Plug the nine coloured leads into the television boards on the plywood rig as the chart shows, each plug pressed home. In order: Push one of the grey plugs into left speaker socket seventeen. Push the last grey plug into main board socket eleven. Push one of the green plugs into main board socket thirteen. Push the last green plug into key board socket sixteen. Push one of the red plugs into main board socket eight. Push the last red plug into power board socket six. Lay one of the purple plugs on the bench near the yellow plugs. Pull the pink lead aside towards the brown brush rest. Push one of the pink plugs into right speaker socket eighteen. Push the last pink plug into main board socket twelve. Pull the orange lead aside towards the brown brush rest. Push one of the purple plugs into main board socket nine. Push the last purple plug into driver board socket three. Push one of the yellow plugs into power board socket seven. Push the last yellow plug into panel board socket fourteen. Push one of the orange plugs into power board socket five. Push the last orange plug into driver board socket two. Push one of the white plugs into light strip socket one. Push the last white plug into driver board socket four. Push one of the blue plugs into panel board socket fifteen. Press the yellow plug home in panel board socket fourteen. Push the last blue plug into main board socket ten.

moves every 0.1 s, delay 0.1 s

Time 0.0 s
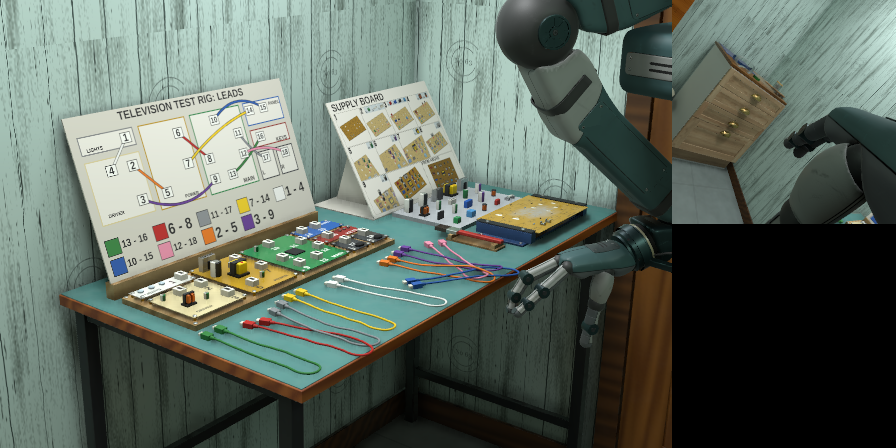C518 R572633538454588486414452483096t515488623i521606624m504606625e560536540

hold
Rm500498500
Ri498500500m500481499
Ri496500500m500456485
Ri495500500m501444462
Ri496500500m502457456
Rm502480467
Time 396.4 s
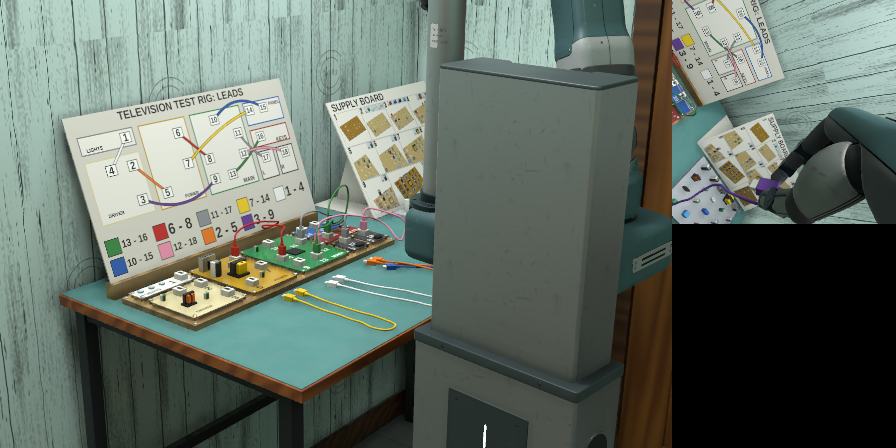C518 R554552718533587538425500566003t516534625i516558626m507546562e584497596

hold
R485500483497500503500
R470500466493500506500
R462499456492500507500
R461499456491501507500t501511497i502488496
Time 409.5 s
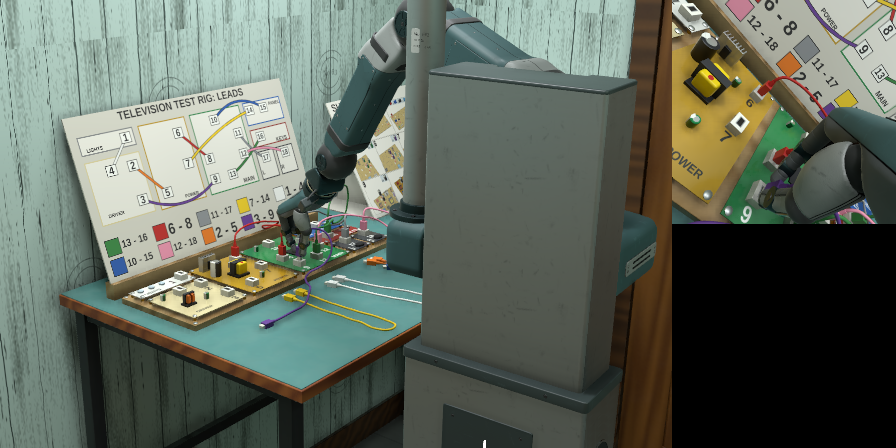C518 R483664699508599511427499569001t516535625i516556626m507545564e536544630

R496500498t499510497i501491497
Rt499509498i501492498
R501500500t501507498i501494498m500500501
R503500500i501493498m500500502
hold
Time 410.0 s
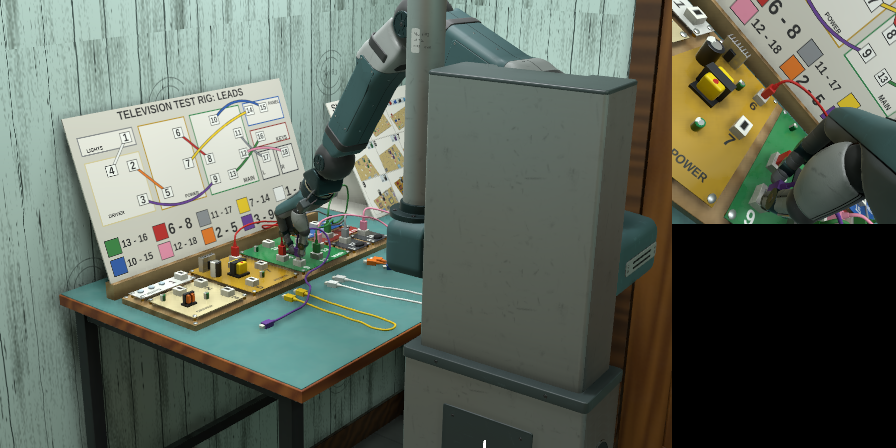C518 R482664699508599511427499568002t514534625i516558626m507545564e536544630

R500500500500500500500t501508498
R500501500
Rm500499501
hold
Rt501509497i501491497
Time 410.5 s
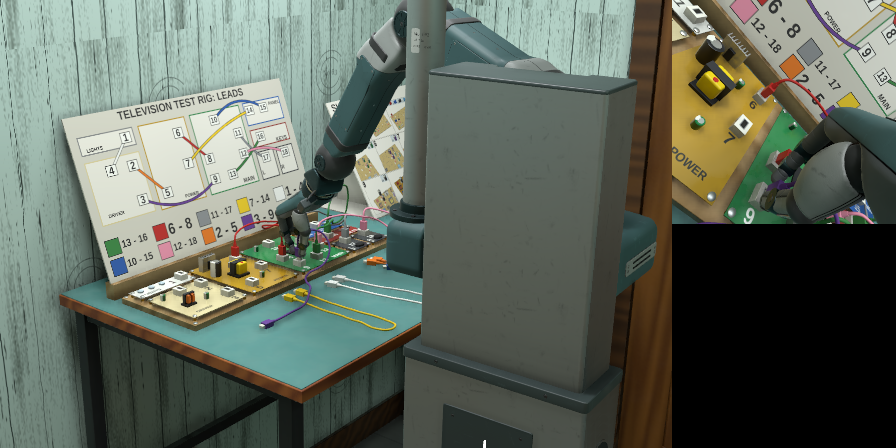C518 R482664699509599511427499568002t515534625i516558626m507544565e536544630

R500500501500501500500t501512496i502488496m499500500
R501500502498503502500t501513496i502487496m500501499
R501501502498505502500t501512497i502488497m500501498
R502501500500501500500t501509498i501492498
R503502499502497498500i501491497
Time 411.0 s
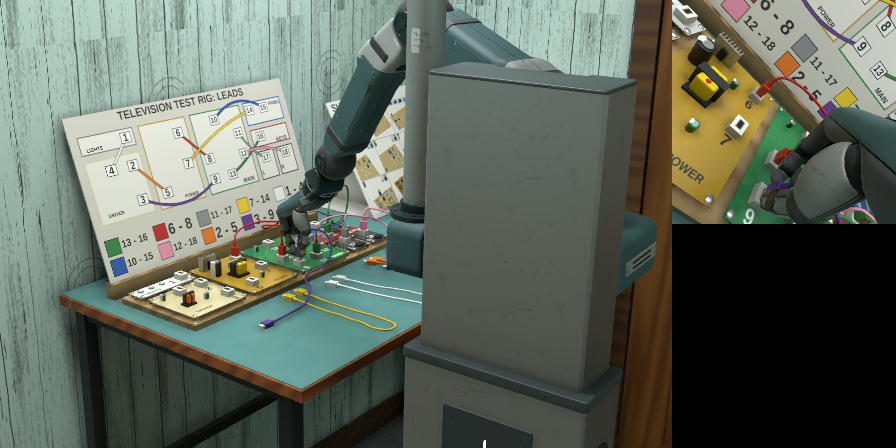C518 R483664699508599510429499570002t515534625i516558626m507545563e536544630

R502502499501500501500t501511497i502489496
R501502500499505504500t501513497i502487496
R500503501500503503500t501514496i502486496
R500503501502498500500t502515495i503485495
R501503499504496499500t502517494i503483494
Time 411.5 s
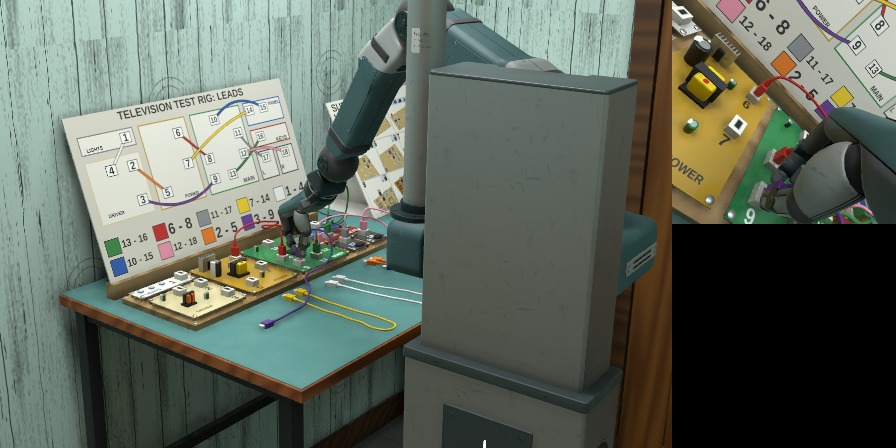C518 R483664699505599511430496571002t515534625i516558626m507545563e536544630

R502504498504496499500
R502504499502500501500
R501504501500503503500
hold
R501504501499501501500
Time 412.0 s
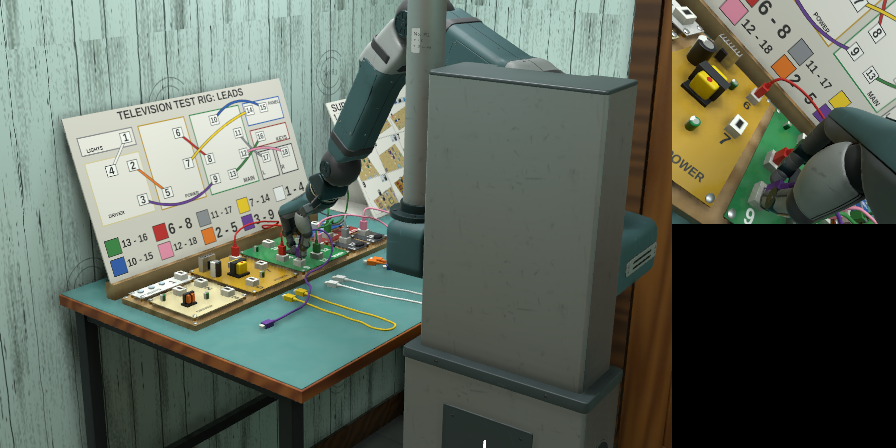C518 R483664699503599514430492571002t515534625i516557626m507545563e536544630

hold
hold
R499505500503496498500t502520493i503481492
R498506499505493497500t502521493i503480492
R500506499502497498500
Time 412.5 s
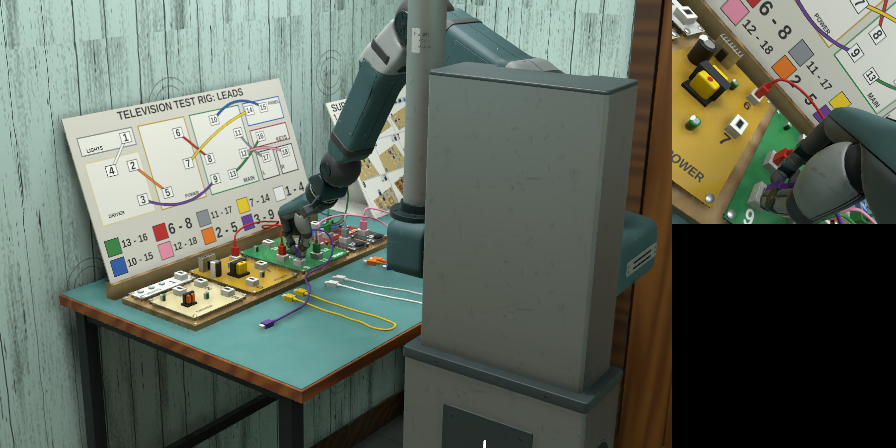C518 R482664699505598518426491567002t515534625i516557626m507545563e536545630

R502506500499502501500
R503506500499501500500
R503507499501498498500
R502508500500499499500
R501508500498502501500
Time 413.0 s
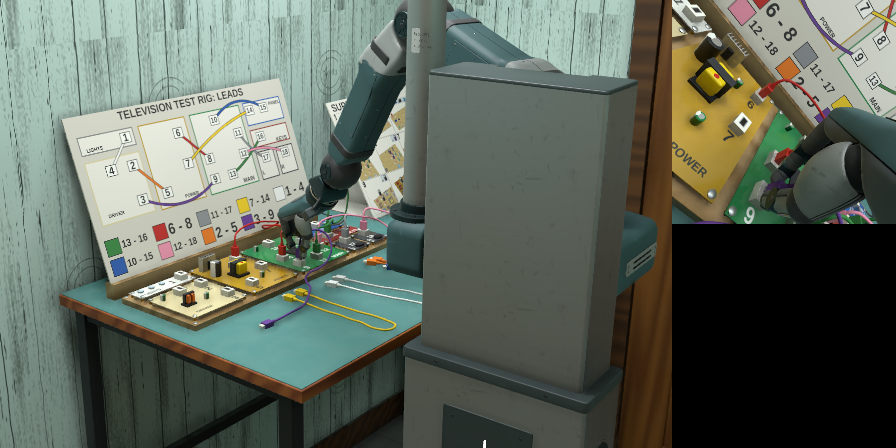C518 R483665699504598518427491567001t515535625i516557626m507545563e536545630

R500508501499501501500
R500508500501498499500
hold
R501505500499500500500
R502505500499501500500
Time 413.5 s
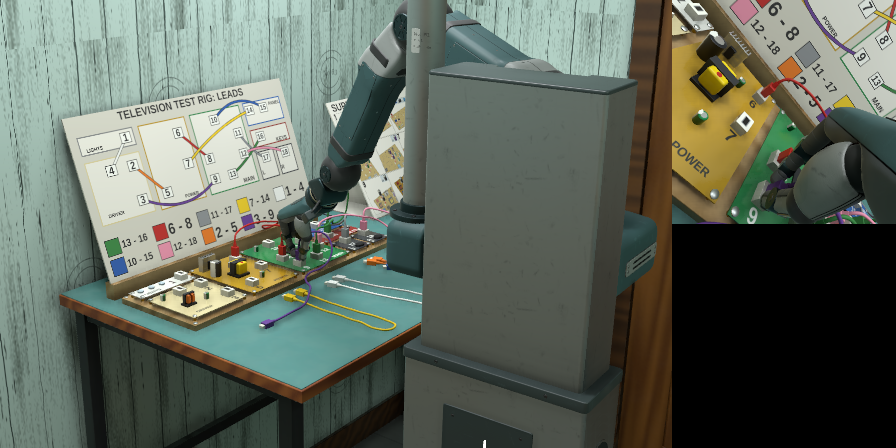C518 R483666699504598518427491568001t515535625i516557626m507545563e536545630

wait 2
R500503499t502519494i503482493m500500499
R500502500t502518495i503483494
Rt502517495i503484494
R500502499t502516495
hold
Rt502515495i502485495
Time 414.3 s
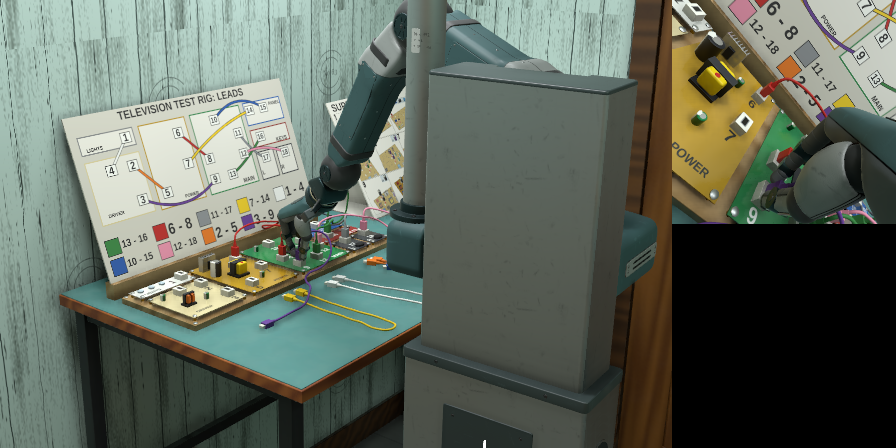C518 R483665699504598517427491568002t514535625i516558626m507545562e536545630

hold
Rt501510496i501490496m500500502
Rt501502498i500498498m500499507
Rt501496499i500504499
Rt501496500i500505499m499499510
Rt501496500i499505499m499500508
Ri499503500m499500508
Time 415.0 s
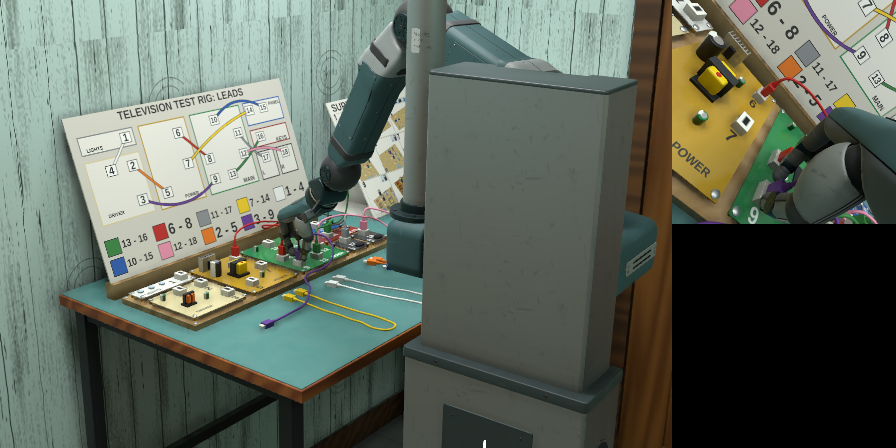C518 R483666699504598517427491568008t515530624i515563625m506544573e536545630

Rt500499500
R499501499
R496496495500499500500i500499500
R493489491500498500500
R492479489499497499500
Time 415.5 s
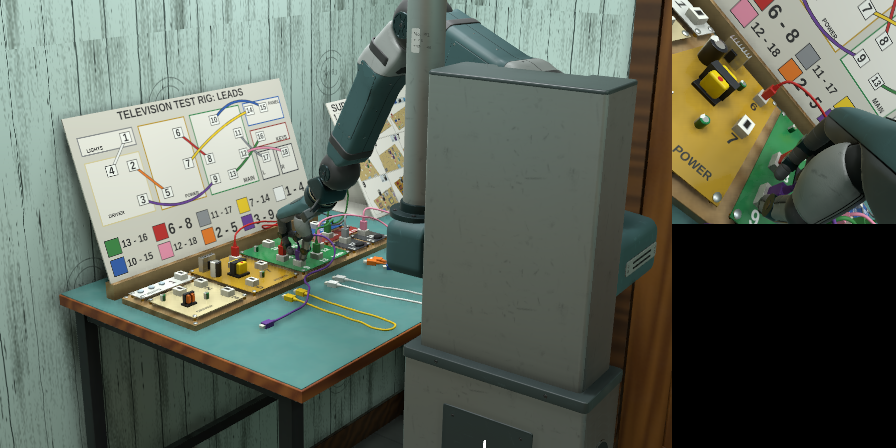C518 R481664697504598517426491567009t515530624i515564625m506544577e535543629

R492470491498498498500m500500499
R494462494496498497500m500500498
R495460496494499495500
R497472498m500500498
hold
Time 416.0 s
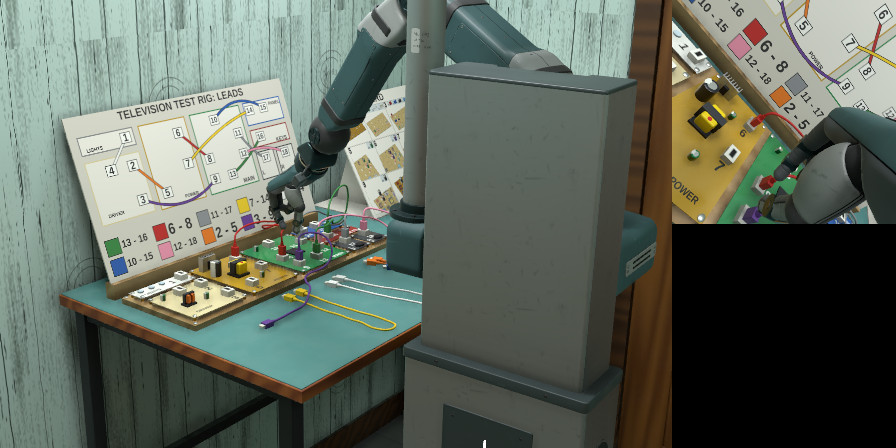C518 R478647694509599511424499565008t515530624i515563625m506544575e538533623

hold
hold
hold
R499500475497501502500t500498500i500503500
R497501450495502503500
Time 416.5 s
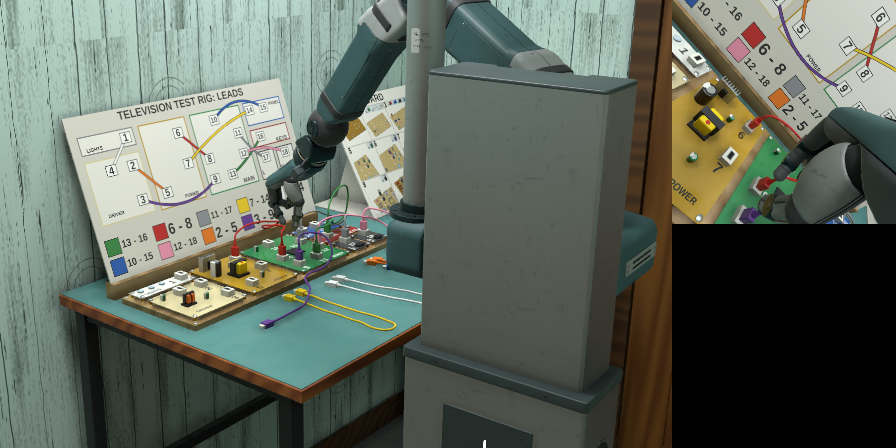C518 R478647691508599509425500566009t515530624i515563625m506544574e537531622

R496500437495501504500
R496501436495501505500
R496502438494501505500
R496504440494501504500
R496508447495500503500
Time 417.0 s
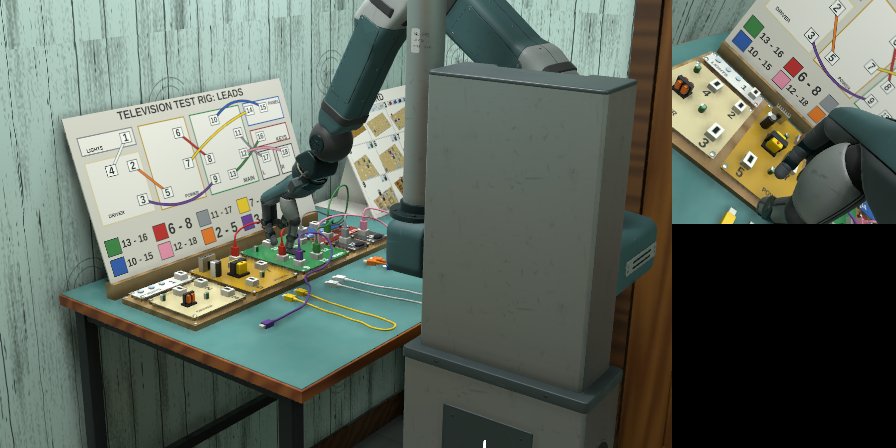C518 R475649656499600499426500567012t515528624i515566625m506544574e535522610

R497514457496500503500
R497521469497500502500
R498527478498500501500
R498531484498500501500
R498529487
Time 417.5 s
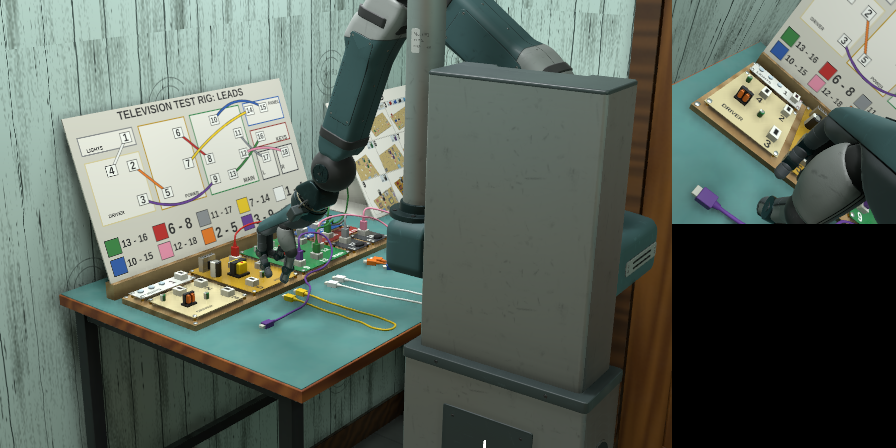C518 R474660644496600495425500567012t515528624i515566625m506544574e529526608

R499519492
hold
hold
R500499499500500500500
hold
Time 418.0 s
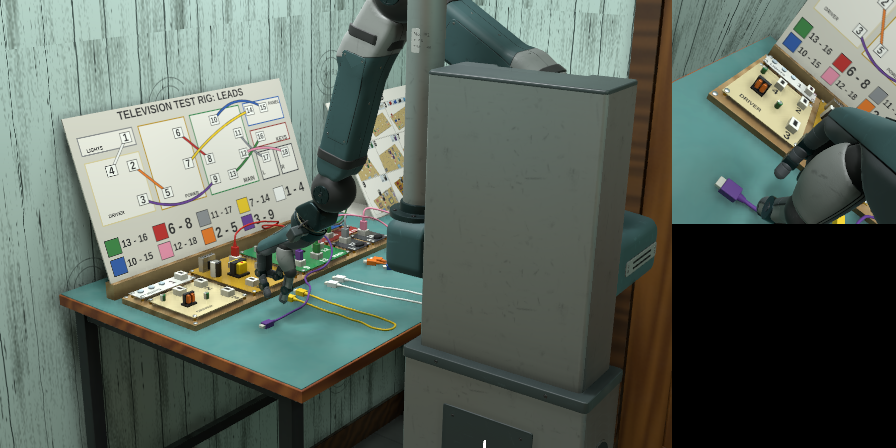C518 R474664642496600494425500567012t515528624i515566625m506544574e526530609

hold
R496511492497505504500
R493523485494509507500
R495527486494508506500
R497522493497504503500
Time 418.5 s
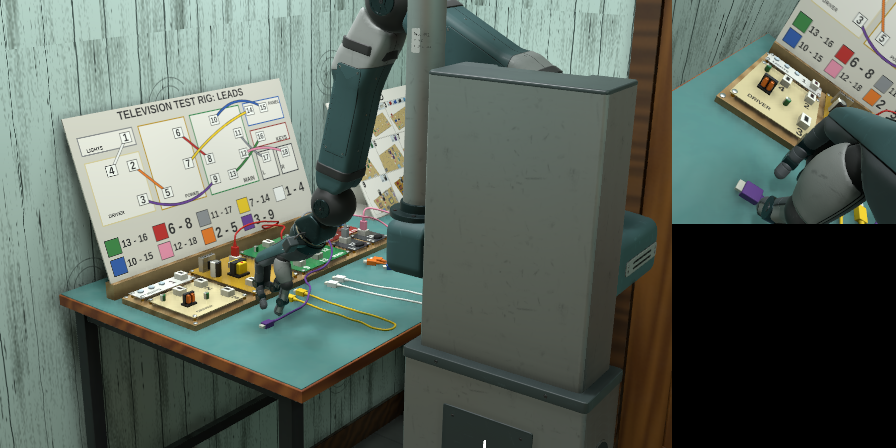C518 R472671637488599489431500573012t515528624i515566625m506544574e522536610

R499512497
R500504499
hold
hold
Rt500505500i500496500
hold
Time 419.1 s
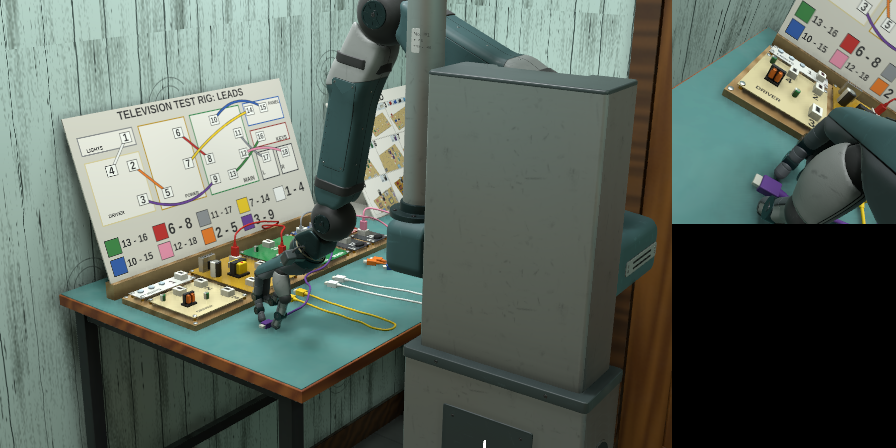C518 R471674637488599488432500573010t515529624i515564625m506544574e521538610

Ri500496500
Rt500505500i500496500
Ri500496500
Rt500505500i500496500
Rt500506500i500495500
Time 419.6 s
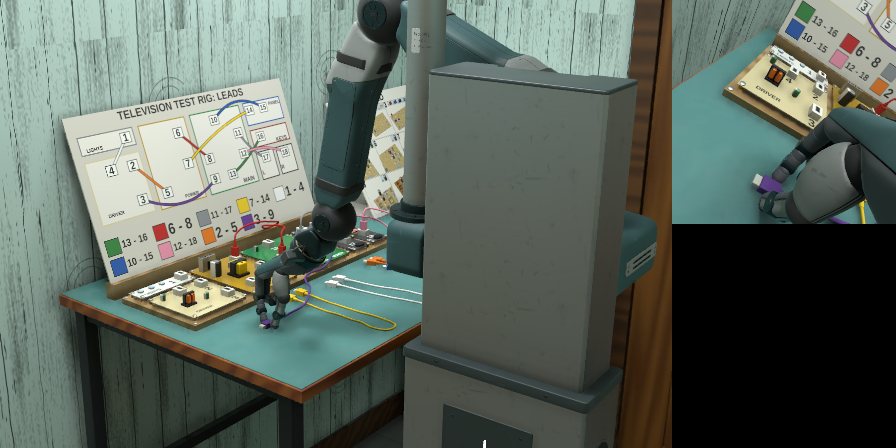C518 R471674636488599488432500573004t515532625i516559626m506544574e521538610

Rt500503499i500498499
Rt501506498i501495498m500500498
Rm500500497
R501502500497506504500t501509498i501494499
R502503501492516510500m500500497
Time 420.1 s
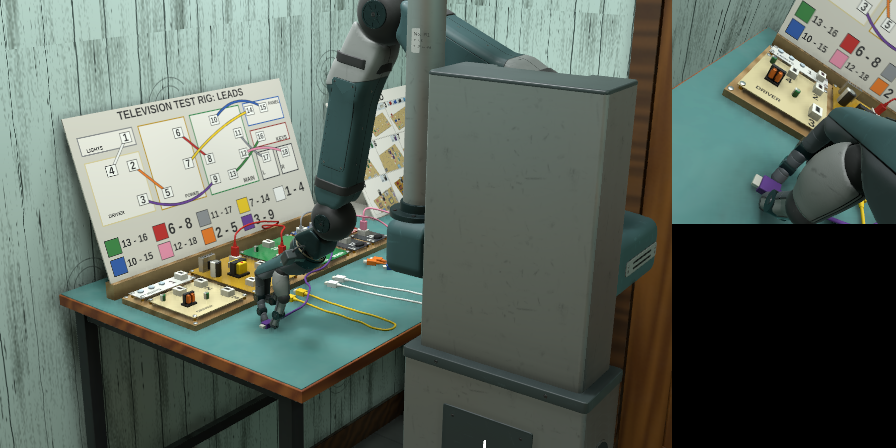C518 R471674636483598486437500577002t515534624i516559626m506544571e521538610

R503504502489523516500t501508498m500500497
R504505502488525519500
R505506502489524522500i501493498m500500497
R505507503490522524500
R505507504492520526500
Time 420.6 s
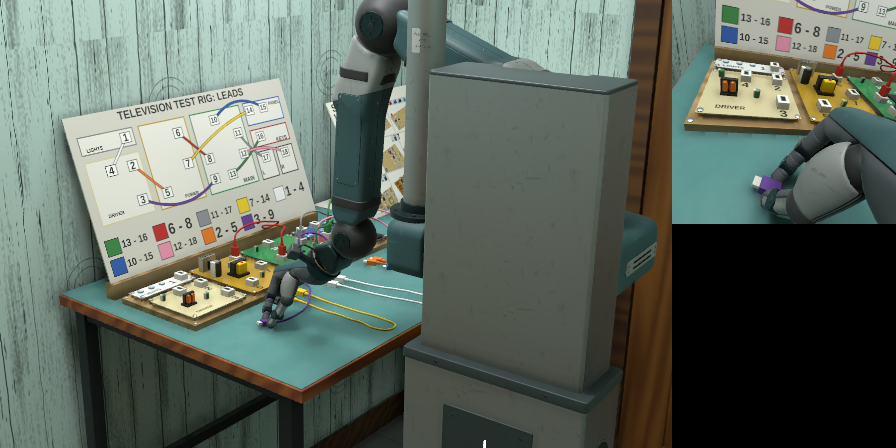C518 R472674637443580484473500596002t516534624i516559626m506544568e519545614

R505508504493517527500
R505508504494515527500
R504508505495512527500
R504506505497509522500
R503504503499504512500
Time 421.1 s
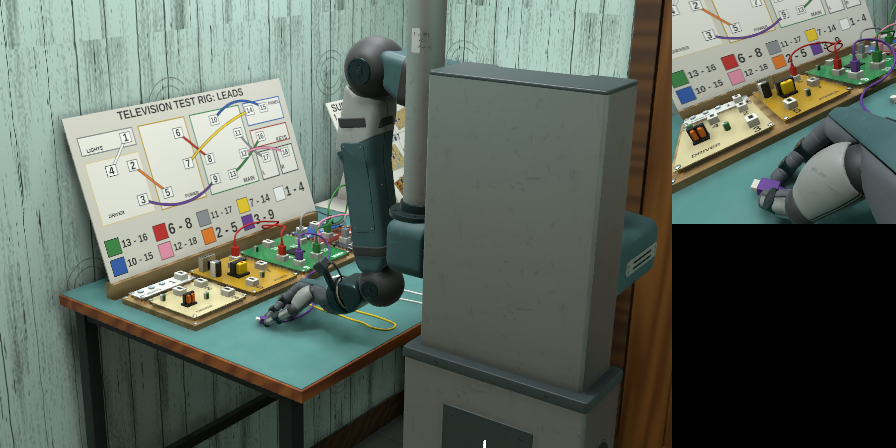C518 R472675639413550494493500600002t517534625i516558626m506544567e516564618

hold
hold
hold
R500500501t498511497i501490496m500500499
R500492501t499517495i502484494m500500498
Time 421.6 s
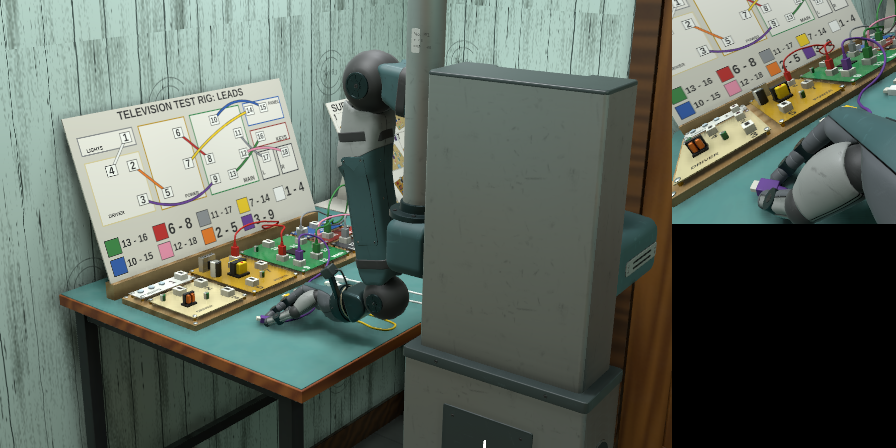C518 R472675639412546495494500600002t517533625i516558626m506544567e515566618

R501484501t500519494i503483493m500500497
R501478500t501517495i503485495
R500478500t501511497i502490497m500501497
R499485500t501509497i501491497
hold
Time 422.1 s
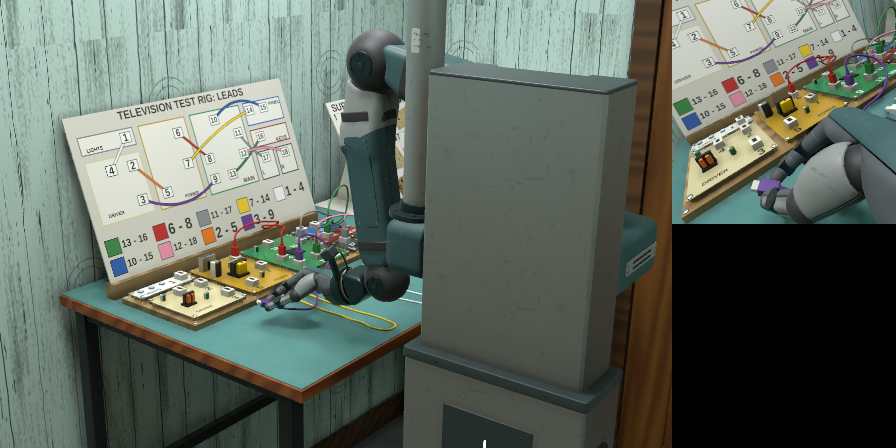C518 R473666640412547495494500600002t515534625i516558626m506545563e517556617

hold
hold
R503486518501500488500
R506472537502499476500
R508464547503497470500
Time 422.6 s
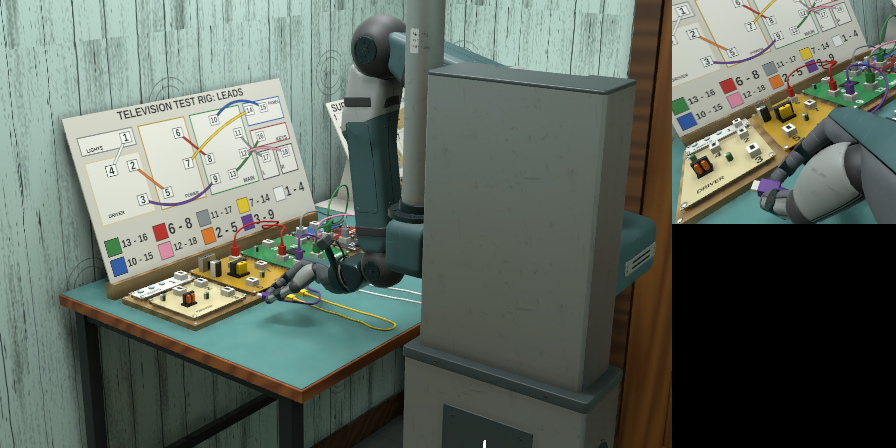C518 R474660649424564495494500600003t515534625i516558626m506545563e523545618

R508465548503494469500t502512497i502489496
R508465549504490469500t502514496i502487495
R508465550506485469500t502516495i502485494
R508466549508480470500t501517494i502484494
R508467548510476471500t502519493i503483493
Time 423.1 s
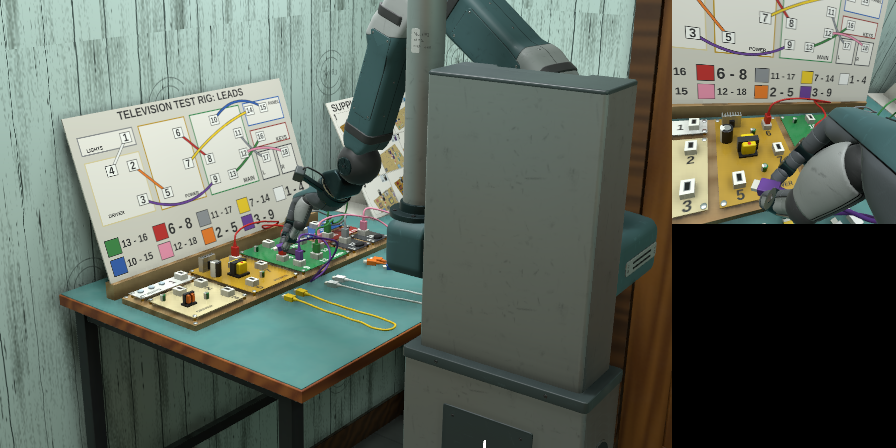C518 R479645671464593491473499596002t515534625i516557625m506545563e540523615

R508467547512471472500
R508470544513470474500t502518494
R506481528509479484500i503482493
R503493511
R501499502501499499500
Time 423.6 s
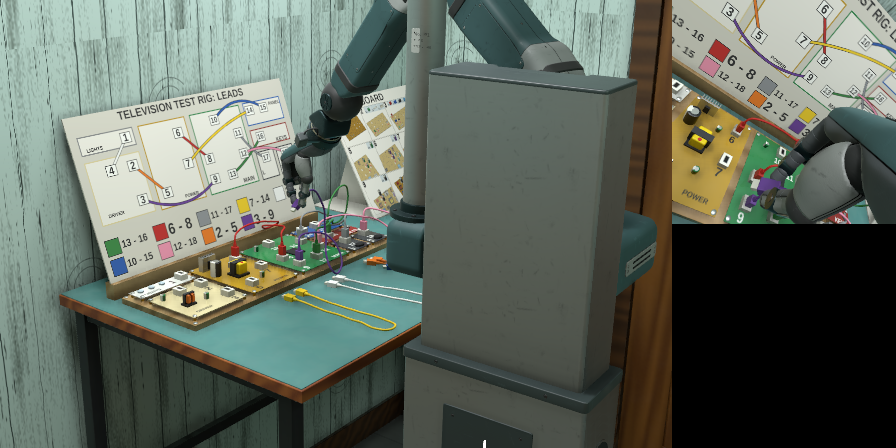C518 R484634688500600499439501579002t515535624i517558626m506545563e544521617

Rt502513496i501487495
Rt501508498i500491497
B495500500
B483500499
B468500499
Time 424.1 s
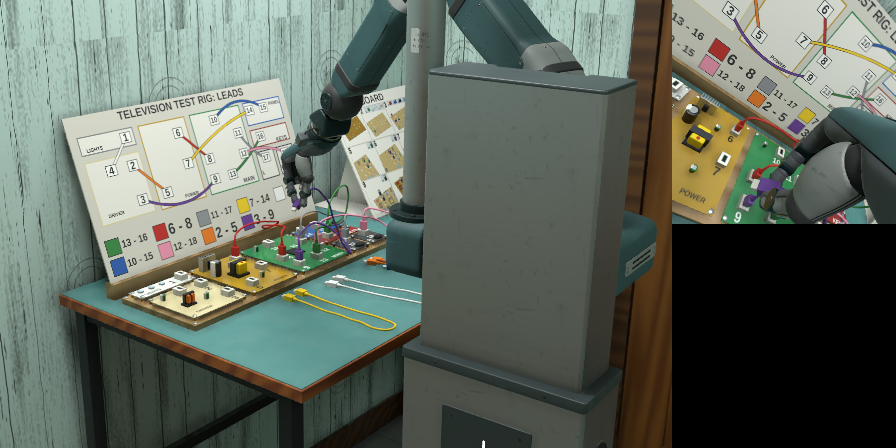C518 R483634686500600499439501580003t515534625i516558626m506545563e543521615

B454500500
B444500500
B439500499
B440500498
B445500497
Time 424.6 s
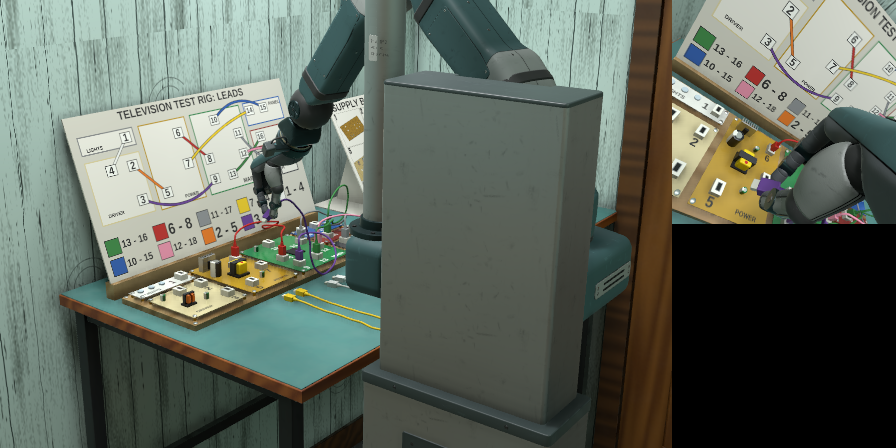C518 R467634666500600500440500580003t515534625i516558626m506545563e526521594

B454500497
B466499498
B481499500
hold
hold
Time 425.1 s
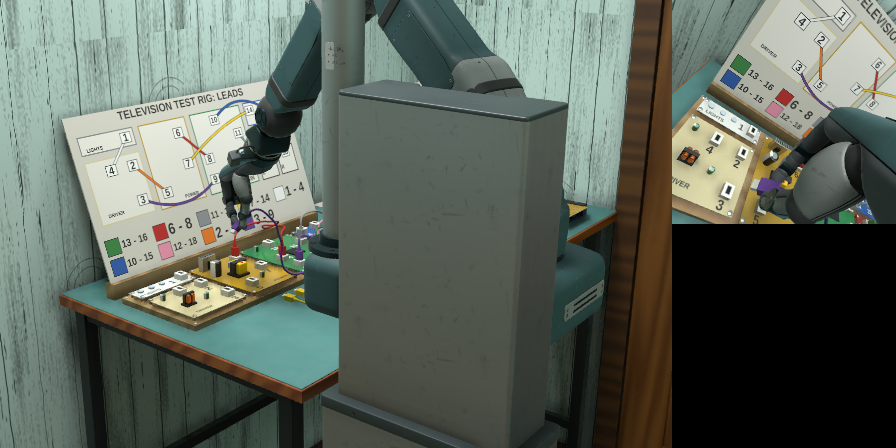C518 R458634655500600500440500580003t515534625i516558626m506545563e517521582

hold
hold
hold
hold
hold
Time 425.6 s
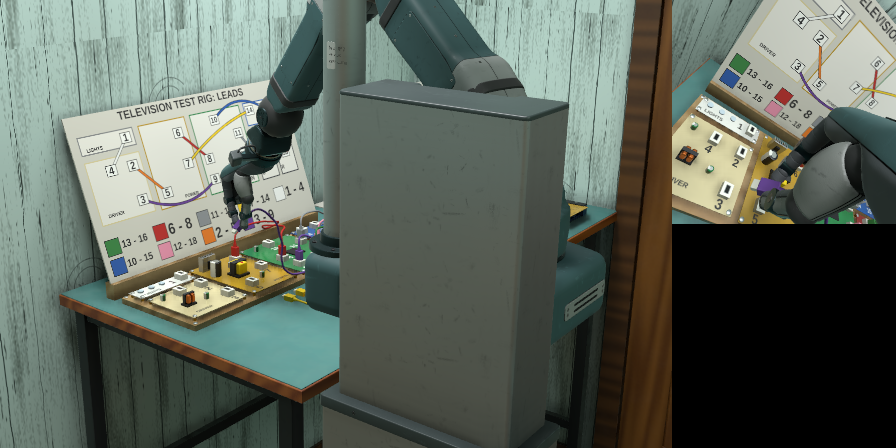C518 R458634655500600500440500580003t515534625i516558626m506545563e517521583

hold
B500500500
R500506504502498500500
R498521514507494499500t502510497i501492497
R496535521510492498500
R495539520509493498500i501491497
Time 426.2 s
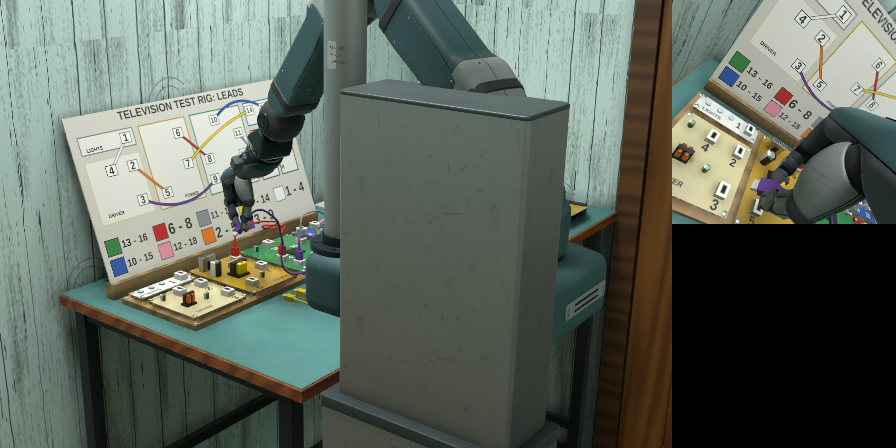C518 R458639659501600506436497577003t516534625i516558626m506545563e514527587

R495535514507495499500t501512497i501489497
R495531507504496500500t501513496i502487496
R494529503503498500500
R494529501501499500500t501510497i502489496
R495524500t500508498i501491497
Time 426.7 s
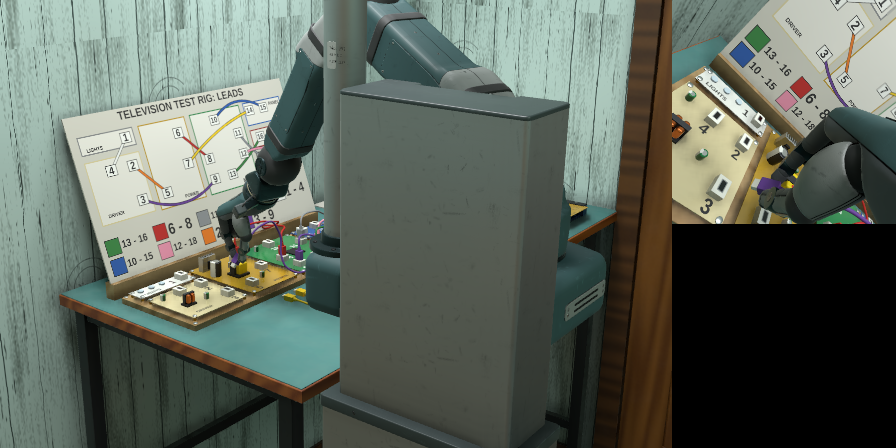C518 R455657665502599514431491572002t516535625i516558626m506545563e510540594

R497513500
hold
R501499499501500500500
R501499499
hold
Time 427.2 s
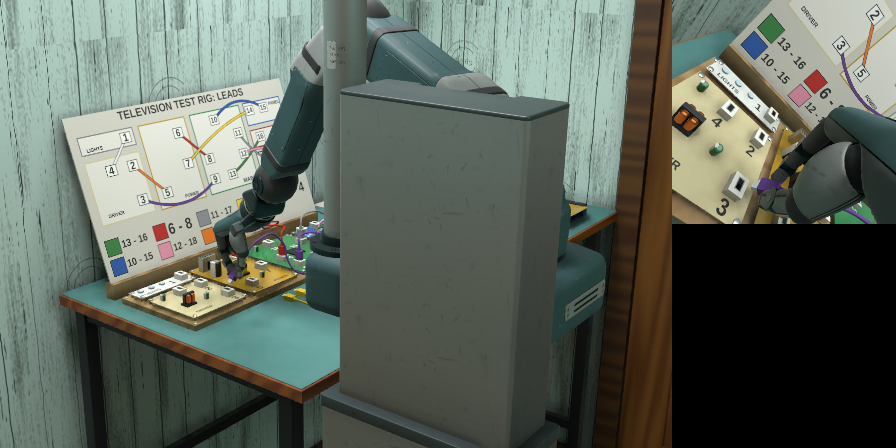C518 R454661665502599514430491571003t516534625i516558626m506545563e509543595

R500500500500500500500
R501502500i501492497
R503505501t500508498m500500501
R503507501
R501507501t500507498i501493498m500499502
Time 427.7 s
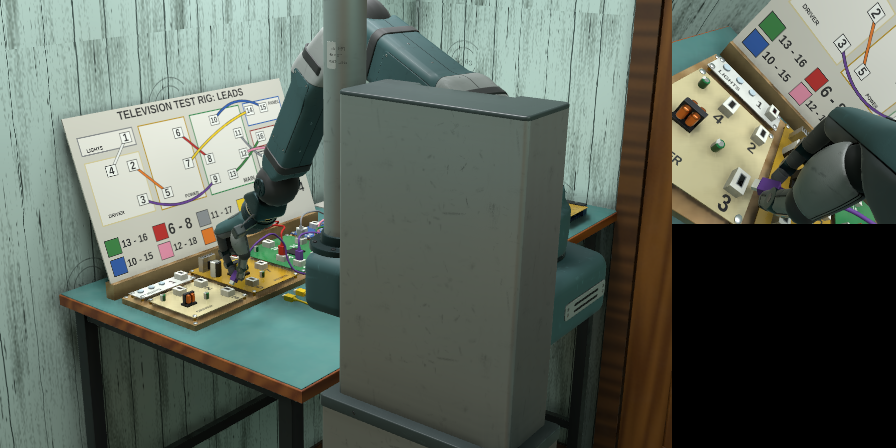C518 R455663665502599515431491571003t516534625i516558625m506545563e509544595

R499505498
R497501496
R496499495499499500500m500500501
R496498495
R497498497500499500500m500500501
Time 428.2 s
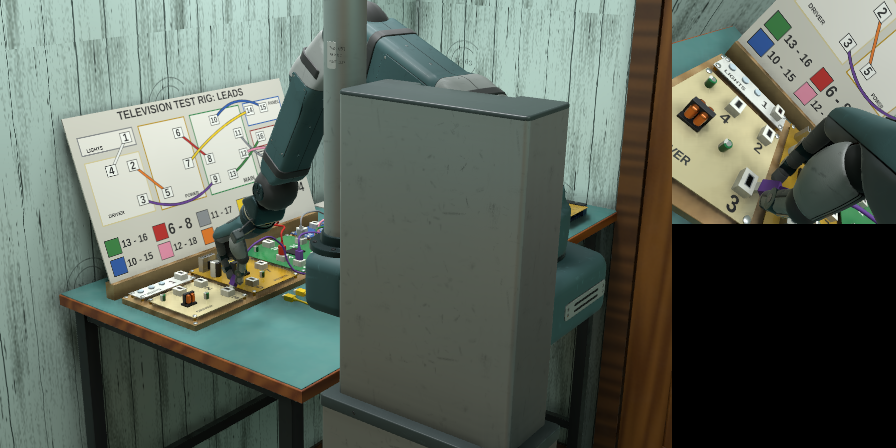C518 R453664663502599514430492571002t515534625i516559626m506544565e508544595

R499496499
R500493499
R500491499
R499493497
R498496494500499500500
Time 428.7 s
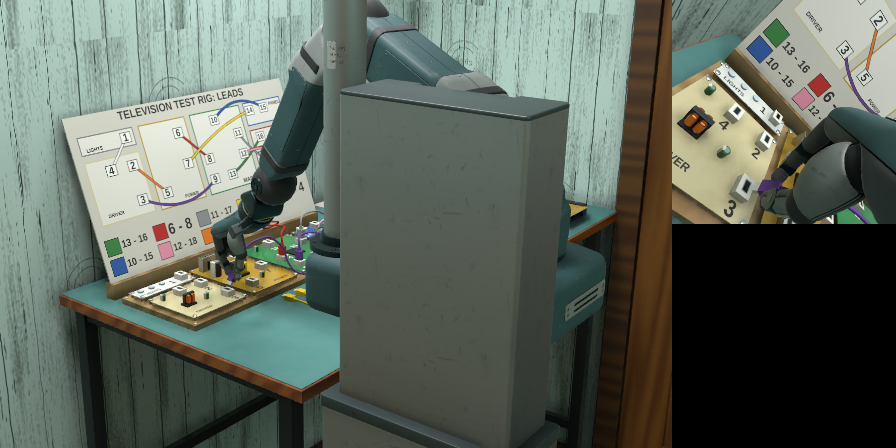C518 R453661662502599514429491570002t515534625i516559626m506544565e508542594

R498498494
hold
hold
hold
R499504501498499498500
R499507502496499496500
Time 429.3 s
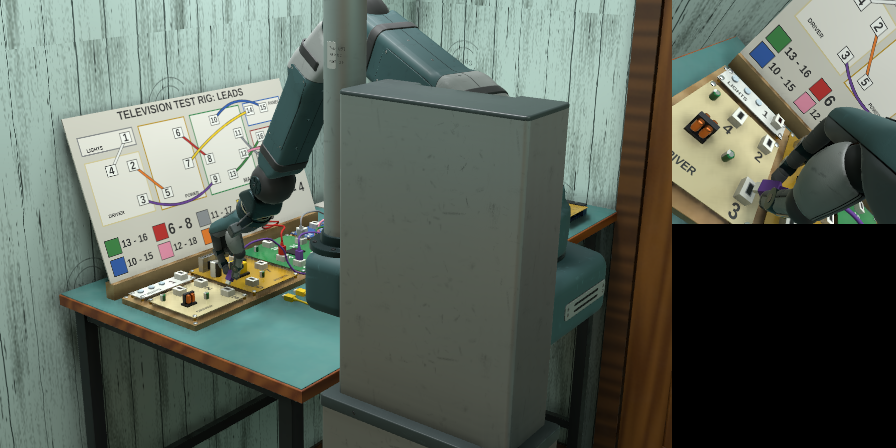C518 R452661661502599514429492570002t515534625i516559626m506544565e508542593

R499507503
R500504502
R499503502
R499503502
R500503500
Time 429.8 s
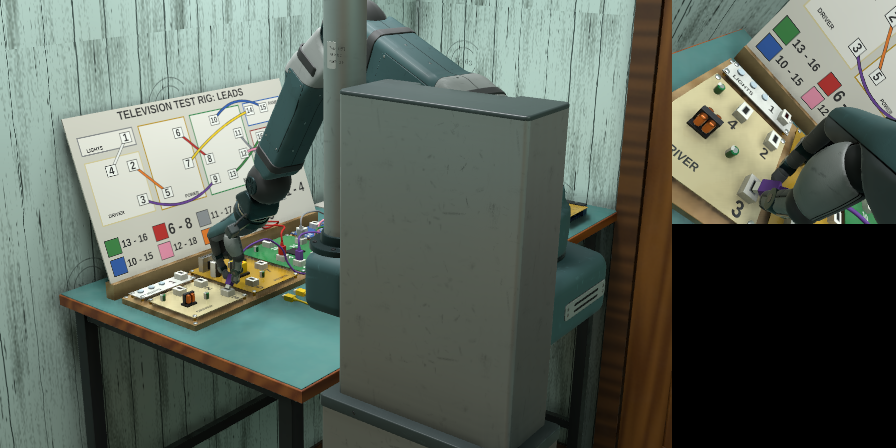C518 R452664662506599511428496570002t515534625i516558626m506544565e507545594

R501502497i501492498
R498501495499499499500t501509497i501491497
R496501495i502490497m500500499
R495501494500499500500t502510497i502488496m500501498
R496501494t502511497i502487496
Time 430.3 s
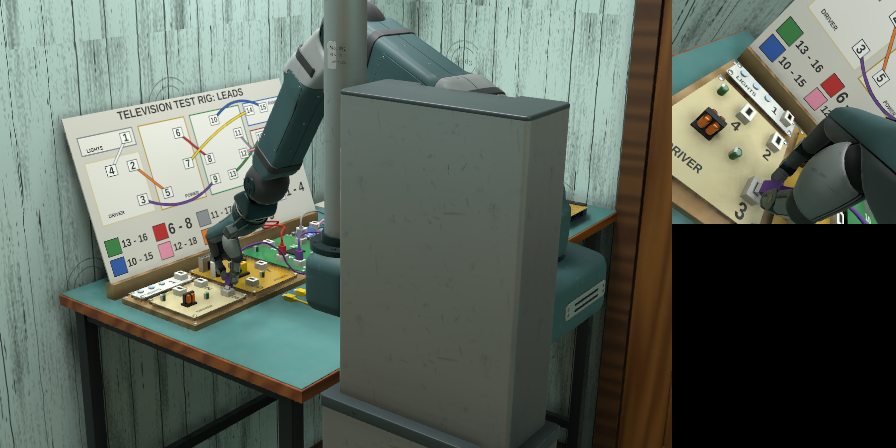C518 R451664661506599510428497569002t514534624i516558626m506544565e506544594

R496501494t503513496i502486495
R497501495499500500500i502487495m500500499
R497501497t502514496
R498501499
R501501500
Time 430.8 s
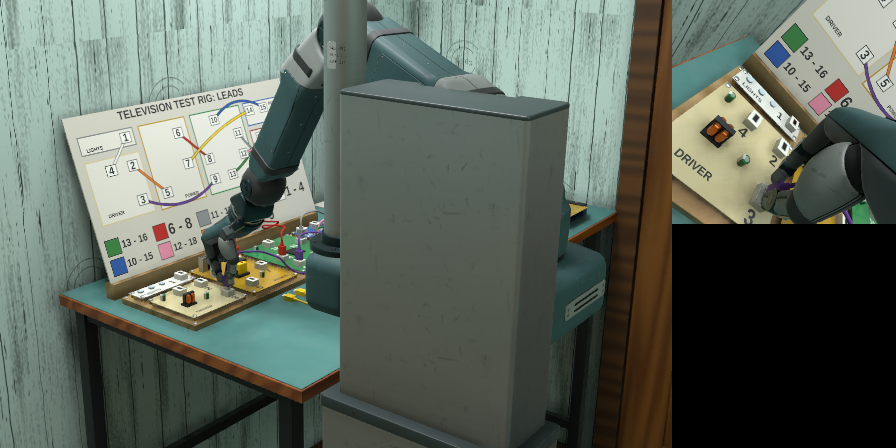C518 R449664660505599510427497568002t514534624i516558625m506545563e506544593

R502501500
hold
hold
hold
hold
R499501500
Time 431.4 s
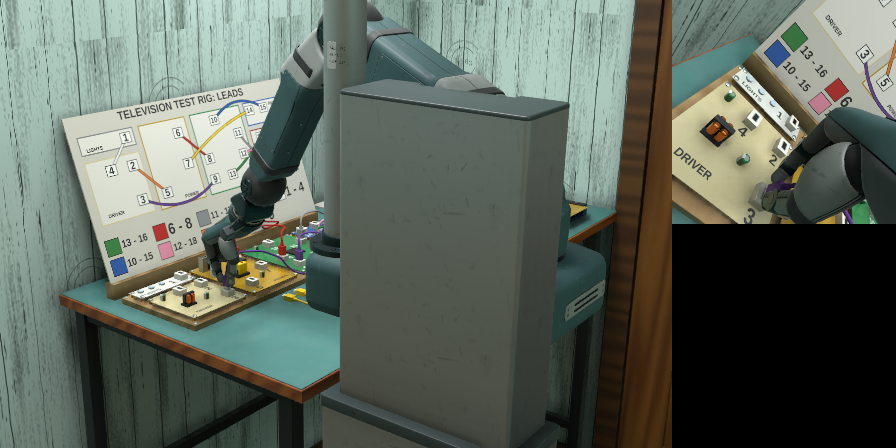C518 R450664660505599510427497569002t513534624i516558625m506545563e506544593

R498502499
R500503498502497499500t503515495i502486495
R501503498503496498500
R501503499501500500500
R501503500498505503500
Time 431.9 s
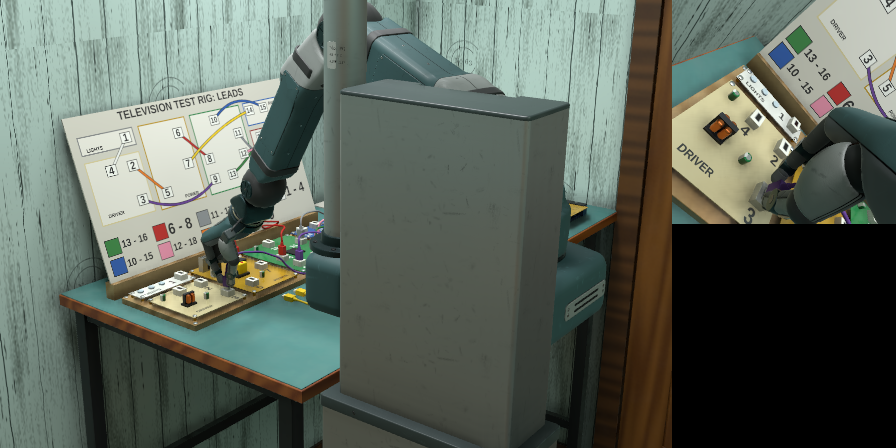C518 R450664660505599512426496567002t513535624i516558626m506545563e506544593

R501503501499504503500
R500504502502499500500
R500504500503496499500
R501505498503496499500
R501505499501500501500
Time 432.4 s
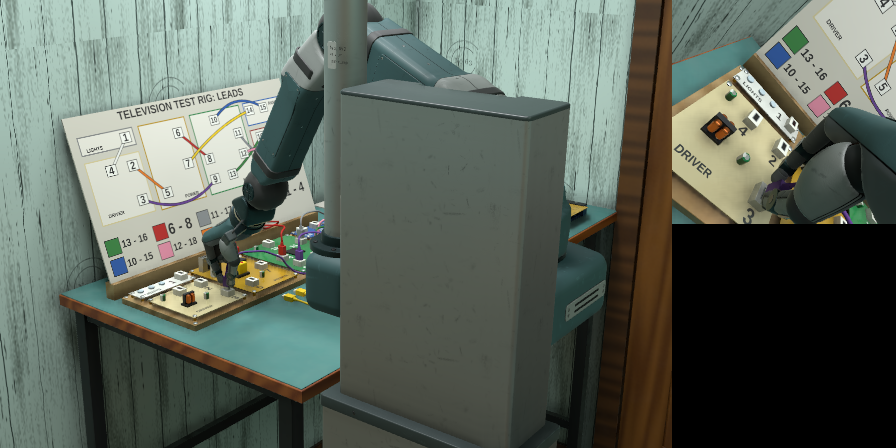C518 R450664660504599515425493566002t514535624i516558626m506545563e506544593

R501505500499503503500
R501505501
hold
hold
hold
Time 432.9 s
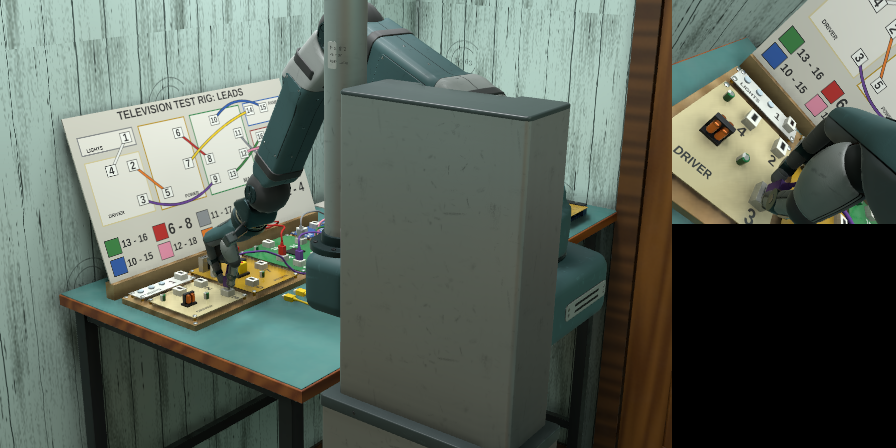C518 R450664660502599514427492568002t514535624i516558625m506545563e506544593

R499506500502497498500t503516495i503484494
R498507499504494497500t503518494i503483493
R499507499502497498500
R501507500499502501500
R502507500499501500500
